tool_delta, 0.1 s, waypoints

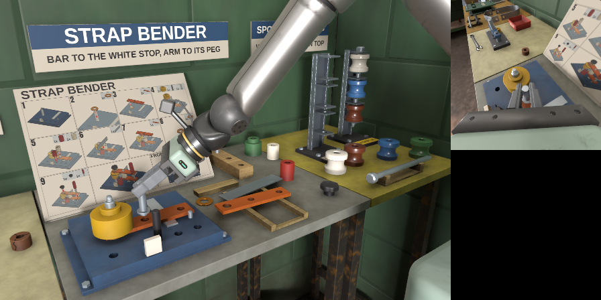R -170 295 632, -79 60 -10, -13 0 99, 14. Camera 404, -1 33 94, 100 2 0

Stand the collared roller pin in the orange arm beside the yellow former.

R498500502500500500496
